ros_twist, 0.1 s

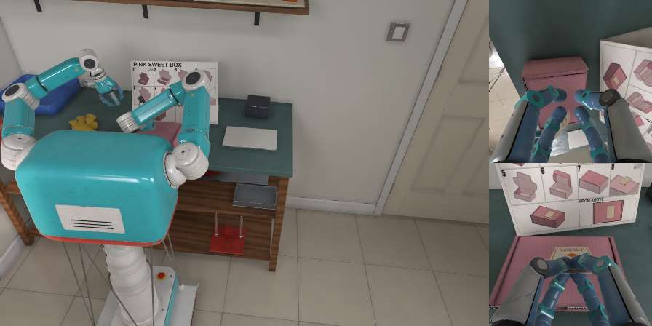R 456 -25 153, 87 -7 -49, -40 -68 -61, 3, tips 0 -7 123, 9 0 121, 0 9 121, -8 0 122. L 518 137 200, 19 -25 -95, 78 62 -1, 18, tips 0 15 123, 16 0 123, 0 -16 123, -16 0 123. Base. Camera -800 -475 983, 77 3 -63, 6 -100 3

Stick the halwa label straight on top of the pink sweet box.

right_twist: {linear: {x: -0.004, y: 0.000, z: 0.006}, angular: {x: 0.00, y: 0.00, z: 0.00}}
right_gripper: {position: 0.000}
right_thumb: {thumb_x: 0.000, thumb_y: 0.000, thumb_z: 0.000}
right_index: {index_x: 0.000, index_y: 0.000, index_z: 0.000}
right_middle: {middle_x: 0.000, middle_y: 0.000, middle_z: 0.000}
right_ring: {ring_x: 0.000, ring_y: 0.000, ring_z: 0.000}
left_twist: {linear: {x: 0.001, y: 0.000, z: 0.004}, angular: {x: 0.00, y: 0.00, z: 0.00}}
left_gripper: {position: 0.019}
left_thumb: {thumb_x: 0.000, thumb_y: 0.000, thumb_z: 0.000}
left_index: {index_x: 0.000, index_y: 0.000, index_z: 0.000}
left_middle: {middle_x: 0.000, middle_y: 0.000, middle_z: 0.000}
left_ring: {ring_x: 0.000, ring_y: 0.000, ring_z: 0.000}
cmd_vel: {linear: {x: 0.000, y: 0.000}, angular: {z: 0.00}}
